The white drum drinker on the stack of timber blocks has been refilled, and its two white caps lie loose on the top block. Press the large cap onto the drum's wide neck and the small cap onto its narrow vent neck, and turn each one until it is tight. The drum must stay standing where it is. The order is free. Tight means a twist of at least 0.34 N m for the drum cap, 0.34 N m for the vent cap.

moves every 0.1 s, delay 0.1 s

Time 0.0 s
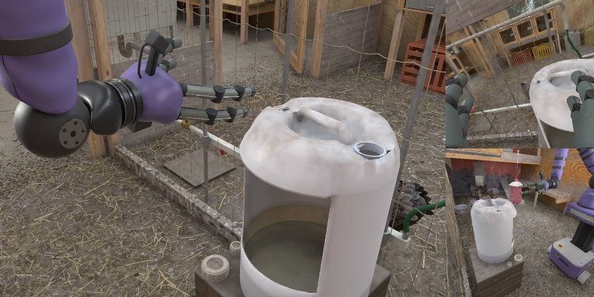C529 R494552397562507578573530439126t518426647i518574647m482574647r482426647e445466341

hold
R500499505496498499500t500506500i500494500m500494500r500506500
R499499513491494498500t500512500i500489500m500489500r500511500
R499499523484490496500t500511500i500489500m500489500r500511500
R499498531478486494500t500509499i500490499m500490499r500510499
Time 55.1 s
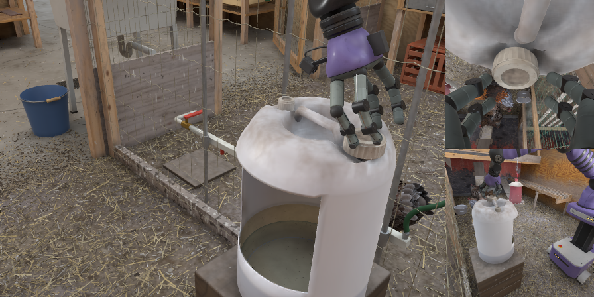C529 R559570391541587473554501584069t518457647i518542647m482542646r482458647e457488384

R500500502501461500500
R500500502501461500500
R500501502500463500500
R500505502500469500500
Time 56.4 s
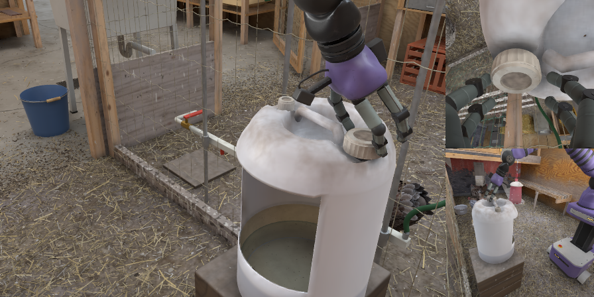C529 R560572393547587514470501595069t518457647i518542647m482542646r482458647e460481358

R501500498
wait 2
Rt500501500i500499500m500499500r500501500
Rt500507500i500493500m500493500r500507500
Rt500512500i500488500m500488500r500512500
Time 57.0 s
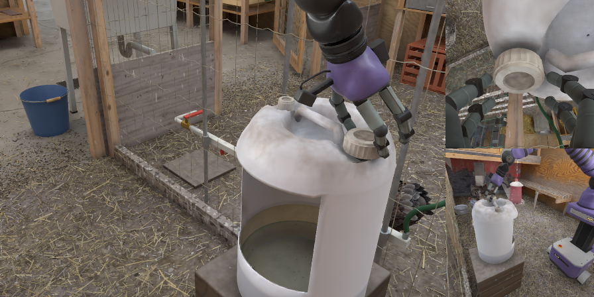C529 R560572393547587514470501595065t518459647i518541647m482541646r482459647e460482358

Rt500512500i500488500m500488500r500512500
Rt500504499i500494499m500495499r500506499
Rt500517495i500475493m500480494r500520494
Rt500529490i500459484m500465485r500535485
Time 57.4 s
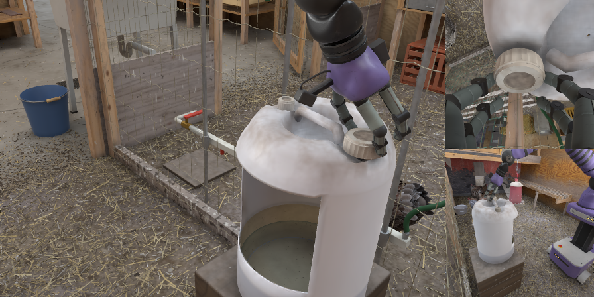C529 R560572393547587514470501595055t518464646i518535646m482521643r482479643e460482358

Rt500533488i500454480m500464483r500536483
Rt500538486i500450478m500474487r500526487
R498498500501505501500t500535488i500453481m500488496r500512496
R497498501501512501500t500532490i500457484m500491498r500508498
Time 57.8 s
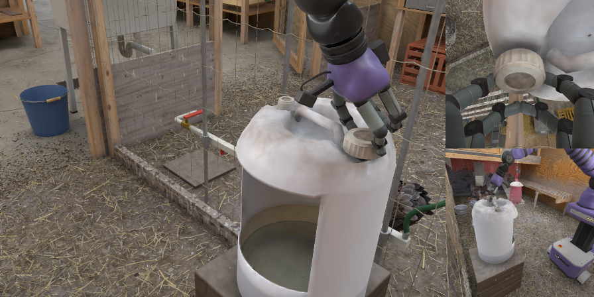C529 R560572392547587513473500596054t518465646i518535646m482505638r482495638e460482359

R498498501500519500500t500529492i500460487m500494499r500506499
R498498500500525500500t501527493i500464489m500497499r500503499
R498498500500526500500t501525494i500468491m500499500r500501500
R498498500500524500500t501524494i500471492m500502500r500499500
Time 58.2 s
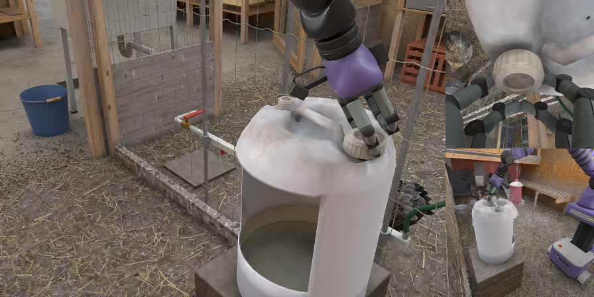C529 R560572391549587498504500600054t517464647i518534646m482506640r482494640e458482371

R498498501500516500500t501523495i500473493m500503501r500498501
R498498501500508500500t501522495i500474493r500497501
Rt501523495r500498501
Ri499474493
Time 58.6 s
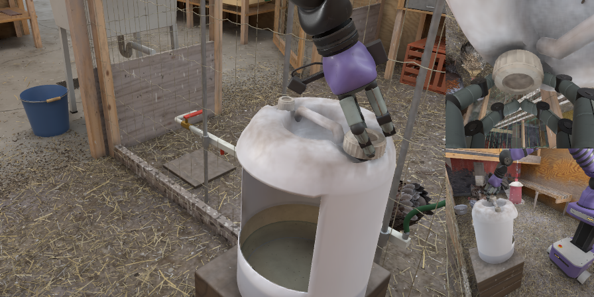C529 R560572391548587491517500599054t517463647i518534646m482509641r482491641e457483376

hold
R499498501500506500500i499474494
R499498501500511500500t502522495i499474494
R498498501501512500500i499475494m500501501r500499500
R498498501501512500500i499475494
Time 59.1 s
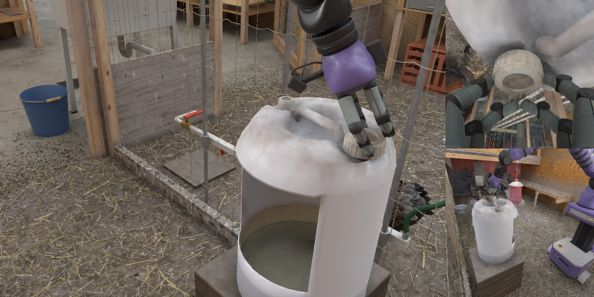C529 R560572391547587487526500597054t517463647i518534646m482509641r482491641e457484379

R499498501500509500500i498476494
Ri498476494m500501500
R499498501501504500500i498476494
Ri498475494
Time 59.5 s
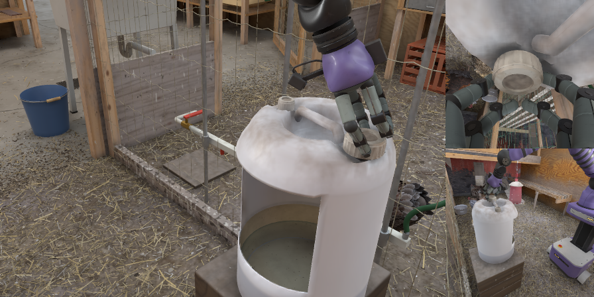C529 R560572391546587484531500595054t517463647i518533646m482510641r482490641e457485380

Rt501520495i498478495m500499500
Rt501509499i499490499m500499500
Rt500499500i500500501m500501500
Ri500501500r500499500
Rt500499499i500502499m500503500r500498500
Rt500499499i500502499m500503500r500497500
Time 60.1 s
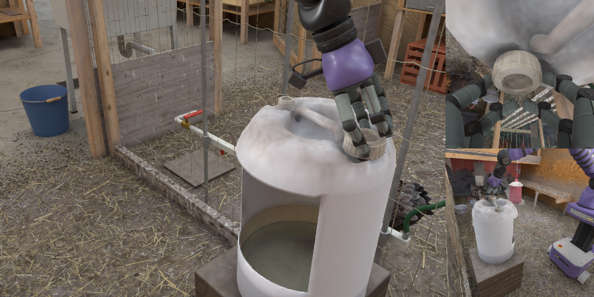C529 R560572391546587484534500594060t517460647i518536646m482512641r482489641e457485381

Rt500497500i500504500m500504501r500495501
Rt501492500i500509501m500519504r500481504
Rt502486500i500514501m500530505r500470505
Rt501485499i500517500m500533504r500467504
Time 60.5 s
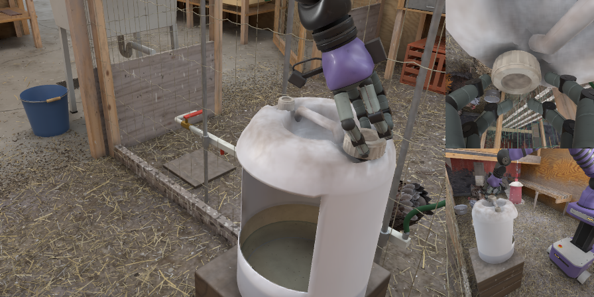C529 R560572391546587483534500594075t518451647i518543647m482528645r482472645e457485381

Rt501491499i500515499m500524501r500476501
Rt500499500i500515499
Rt500503500i500516499m500506500r500494500
Rt500504500i500517499m500503500
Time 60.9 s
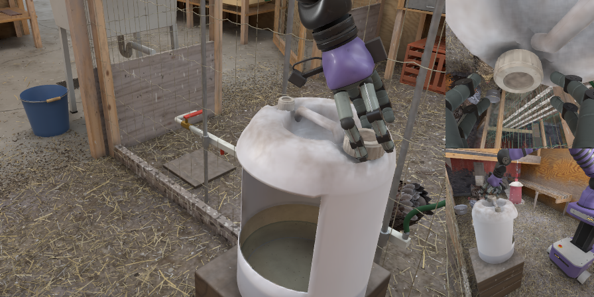C529 R559571390546587483534500594087t518444647i518547647m482551647r482449646e457485380

Ri500518498
Ri500519498
Ri500520497
R499495502500499500500i500521497
R497484502499497500500i500522497
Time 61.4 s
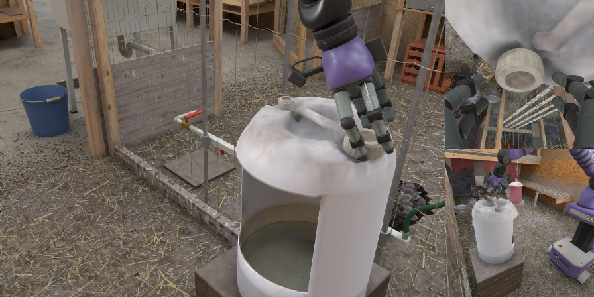C529 R559569391546587484533500595099t518447647i518562646m482553647r482447647e456484380

R491477499500497501500i500515497
R484474495503498502500i500492501
R472476491506498503500i500485502
R460479489509499505500i500486502
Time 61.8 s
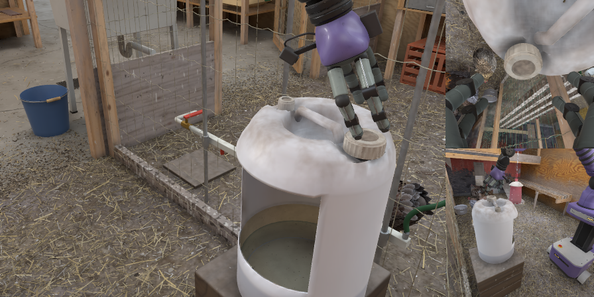C529 R549559388543590491529495596096t518447647i518558646m482553647r482447647e449474374

R455480488511500506500i500492501
R456482488511500506500
R462486490509500505500
R471489492507500504500
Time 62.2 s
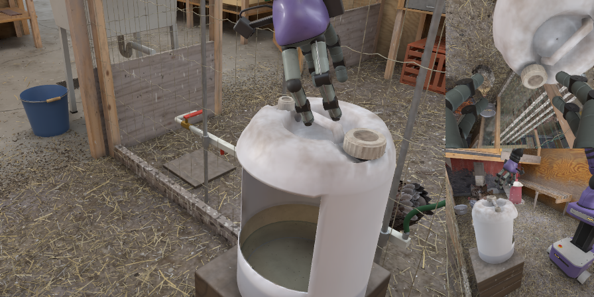C529 R531552384537593505530483594091t518447647i518553647m482553647r482447647e436460362

R483493496504500503500
R494497498
hold
hold
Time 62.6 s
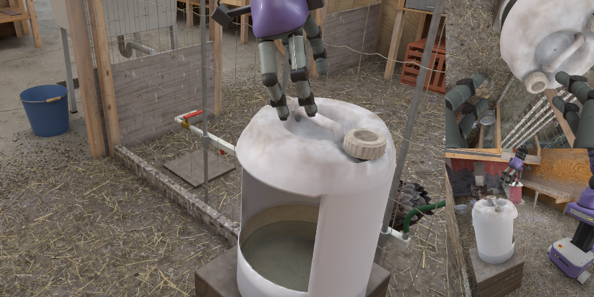C529 R528551383535593507530482593091t518447647i518553647m482553647r482447647e433458360

R500500500
hold
hold
hold
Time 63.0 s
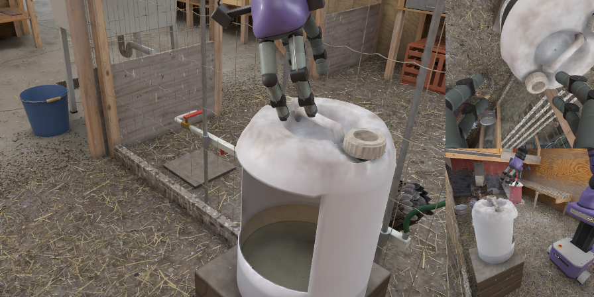C529 R528551383535594507531482593091t518447647i518553647m482553647r482447647e433458360

hold
hold
hold
hold
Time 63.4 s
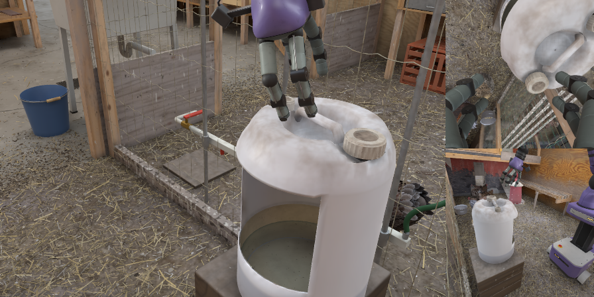C529 R528551383535594507531482593091t518447647i518553647m482553647r482447647e433458360

done
